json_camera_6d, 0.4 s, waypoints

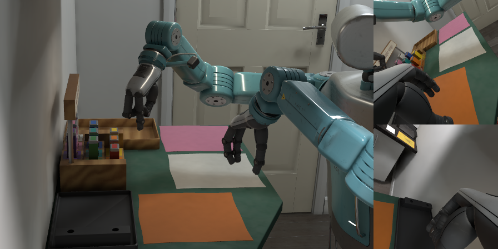R -108 1 1253, -10 96 25, -46 18 -87, 0, tips 21 44 80, 18 45 124, 6 44 75. L 125 80 1179, -4 95 32, 56 28 -78, 52, tips 15 -13 124, 21 -80 125, 4 -80 125. Base. Camera 1416, 4 -95 -32
{"right": {"position": [-0.108, 0.001, 1.253], "rotation": [0.881, 0.200, -0.428, -0.462, 0.179, -0.869], "gripper": 0.000, "thumb": [0.021, 0.044, 0.080], "index": [0.018, 0.045, 0.124], "middle": [0.006, 0.044, 0.075]}, "left": {"position": [0.125, 0.080, 1.179], "rotation": [0.825, -0.152, 0.544, 0.564, 0.283, -0.776], "gripper": 0.052, "thumb": [0.015, -0.013, 0.124], "index": [0.021, -0.080, 0.125], "middle": [0.004, -0.080, 0.125]}, "base": [0.000, 0.000, 0.000]}

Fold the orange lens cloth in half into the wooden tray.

{"right": {"position": [-0.078, 0.088, 1.247], "rotation": [0.998, 0.056, -0.009, -0.026, 0.308, -0.951], "gripper": 0.000, "thumb": [0.021, 0.044, 0.080], "index": [0.018, 0.046, 0.124], "middle": [0.006, 0.044, 0.075]}, "left": {"position": [0.103, 0.104, 1.244], "rotation": [0.973, -0.041, 0.226, 0.227, 0.319, -0.920], "gripper": 0.052, "thumb": [0.015, -0.013, 0.124], "index": [0.021, -0.080, 0.126], "middle": [0.004, -0.081, 0.125]}, "base": [0.000, 0.000, 0.000]}
